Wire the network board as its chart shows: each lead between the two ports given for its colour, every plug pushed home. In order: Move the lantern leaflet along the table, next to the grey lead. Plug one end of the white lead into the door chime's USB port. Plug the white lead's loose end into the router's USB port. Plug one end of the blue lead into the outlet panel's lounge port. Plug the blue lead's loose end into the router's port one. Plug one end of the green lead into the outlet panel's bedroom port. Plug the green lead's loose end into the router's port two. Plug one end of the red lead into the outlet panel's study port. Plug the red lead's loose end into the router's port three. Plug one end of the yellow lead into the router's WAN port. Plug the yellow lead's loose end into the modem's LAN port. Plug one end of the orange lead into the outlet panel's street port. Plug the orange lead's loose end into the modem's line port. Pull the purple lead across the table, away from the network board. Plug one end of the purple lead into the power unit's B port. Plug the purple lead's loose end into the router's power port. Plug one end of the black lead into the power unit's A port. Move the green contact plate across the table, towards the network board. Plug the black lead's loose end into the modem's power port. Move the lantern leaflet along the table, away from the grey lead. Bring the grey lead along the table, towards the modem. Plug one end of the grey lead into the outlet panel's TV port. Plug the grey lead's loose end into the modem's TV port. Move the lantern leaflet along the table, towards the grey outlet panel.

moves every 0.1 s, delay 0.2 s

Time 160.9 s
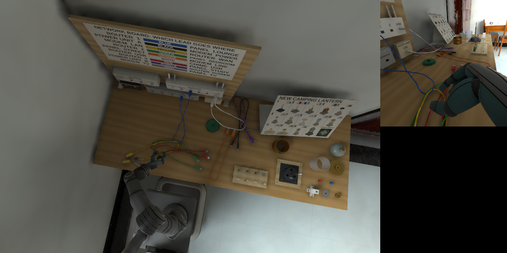C578 R461812277509564576599500489014t513521604i513558605m506536562e466722210

hold
hold
hold
hold
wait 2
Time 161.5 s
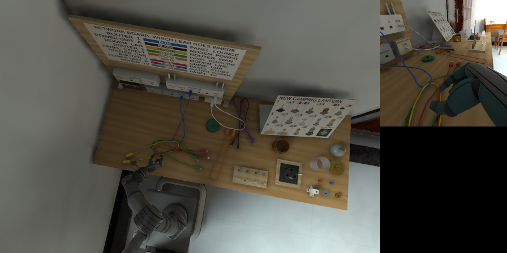C578 R459814274508564576599500489014t513521604i513558605m506536562e464723210

hold
R508500498500507500500
R515501495500515500500
R520502493500522500500
R521502492500524500500
R521502492500524500500
R522502492500524500500
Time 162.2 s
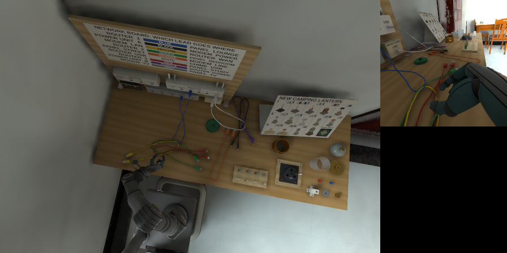C578 R463814273518564575597500477014t513521604i513558605m506536562e464724212

R522502492500524500500
R522502492500525500500e496506509
R521501493500525500500
R522502493500524500500
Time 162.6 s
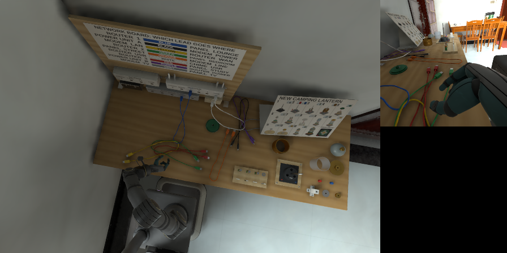C578 R471815270538564567587500451014t513521604i513558605m506536562e462725216

R522501493500524500500
R523502493500524500500
R522502493500524500500
R523502493500524500500
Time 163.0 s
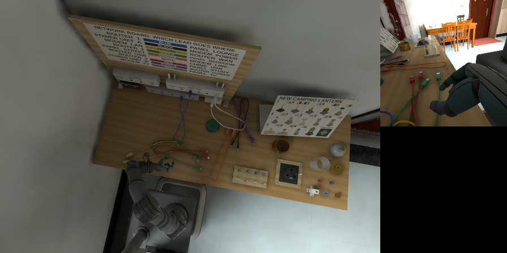C578 R478816267555564554570500429014t513521604i513558605m506536562e462728219

R522502493500524500500
R523502493499524501500
R523502494499524501500
R523502494500524500500
